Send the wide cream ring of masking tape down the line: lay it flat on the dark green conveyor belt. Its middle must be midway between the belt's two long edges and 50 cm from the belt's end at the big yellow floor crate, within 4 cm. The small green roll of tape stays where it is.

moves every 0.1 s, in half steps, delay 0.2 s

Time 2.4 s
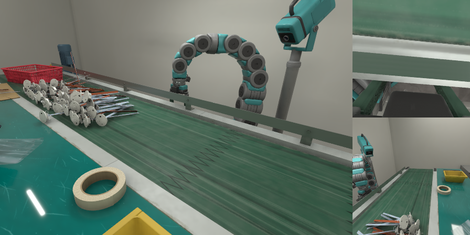C523 R504594490500600500423500564080e562510493

hold
R508486502496496503500
R520466505492492507500
R531446504488488512500
R538430500482484514500
R536420491480480515500
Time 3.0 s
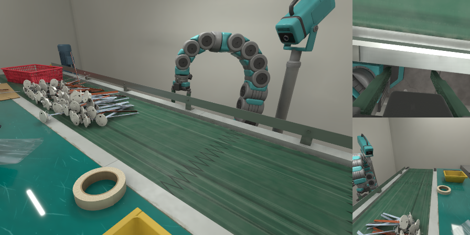C523 R508588491495600494420499560080e571508498

R532414480481480517500
R527416467479480516500
R523418458479478516500
R516420448479478516500
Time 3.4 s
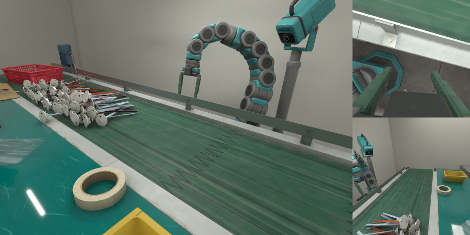C523 R515569487484596477412497547080e586507509

R510422438479480516500e523496518
R503426430478480518500e512496512
R497428423478478518500e501498512
R492434416476478517500e489498508
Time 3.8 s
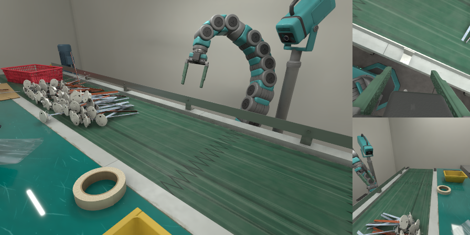C523 R519552474476588459406491534080e592506514

R488440410476478517500
R483444405478480518500
R480450404479480516500
R474456401477480516500
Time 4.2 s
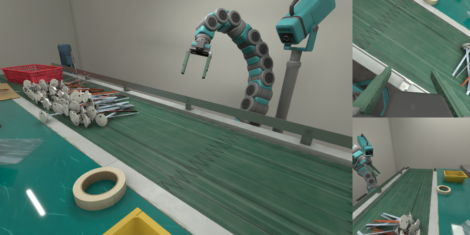C523 R517537456473577442404482520080e589505514

R473462400476480517500
R470468401478480518500
R466476404478480518500
R467486413479482516500
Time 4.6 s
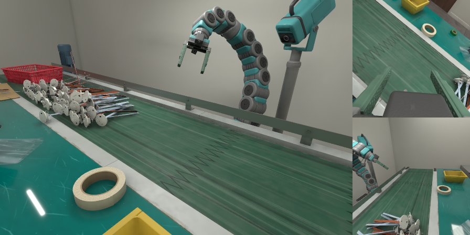C523 R512529434475563427404472509080e579506512

R472494429483486512500
R482498454489492508500
hold
hold
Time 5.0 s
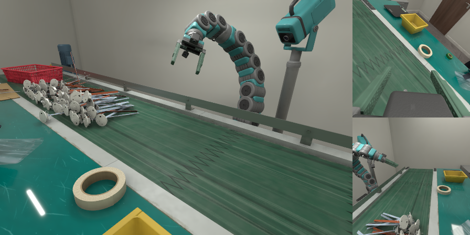C523 R507526419478552417407464502080e570508510

R495502496
R483508481499502497500
R469516463499506497500
R455524445498508495500
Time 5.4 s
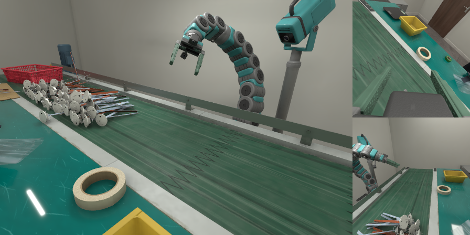C523 R505527417478551417407465503080e568508509

R447530435496510494500
R443534430496512494500
R442532427496514494474e461500428
R440536427497514492500
